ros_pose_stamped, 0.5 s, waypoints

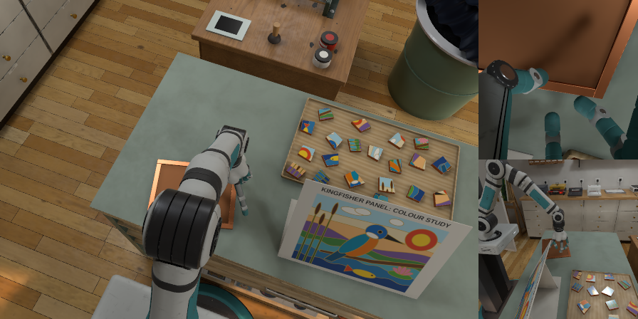R 540 48 65, -1 0 -100, 88 -47 -1, 40, tips 0 -30 147, 112 -36 129, 17 18 144, -22 18 144, -112 -36 129. Base. Camera 129 -85 1113, 42 11 -90, 34 -94 4
pose: {position: {x: 0.5397, y: 0.0478, z: 0.0645}, orientation: {x: -0.858, y: -0.513, z: 0.003, w: 0.004}}
gripper: {position: 0.0401}
thumb: {thumb_x: 0.0000, thumb_y: -0.0304, thumb_z: 0.1468}
index: {index_x: 0.1121, index_y: -0.0360, index_z: 0.1295}
middle: {middle_x: 0.0168, middle_y: 0.0185, middle_z: 0.1438}
ring: {ring_x: -0.0221, ring_y: 0.0183, ring_z: 0.1444}
little: {little_x: -0.1120, little_y: -0.0361, little_z: 0.1293}
base: {forward: 0.0000, left: 0.0000, turn_left: 0.000}

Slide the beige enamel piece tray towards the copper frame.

pose: {position: {x: 0.6850, y: -0.0367, z: 0.0639}, orientation: {x: -0.973, y: -0.230, z: 0.000, w: 0.001}}
gripper: {position: 0.0402}
index: {index_x: 0.1120, index_y: -0.0359, index_z: 0.1295}
middle: {middle_x: 0.0167, middle_y: 0.0182, middle_z: 0.1437}
ring: {ring_x: -0.0222, ring_y: 0.0177, ring_z: 0.1440}
base: {forward: -0.0002, left: 0.0000, turn_left: 0.000}
